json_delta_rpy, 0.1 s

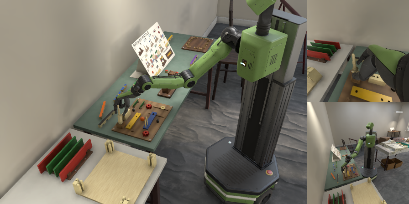R 733 -337 99, 50 29 -82, 50 -87 0, 20, tips 15 22 125, 15 71 126, 6 44 75, -10 40 66. Base. Camera 1259 829 1131, -43 -67 -61, -82 57 -5

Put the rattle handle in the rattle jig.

{"arm": {"position": {"x": 1.4, "y": 0.9, "z": -6.5}}}
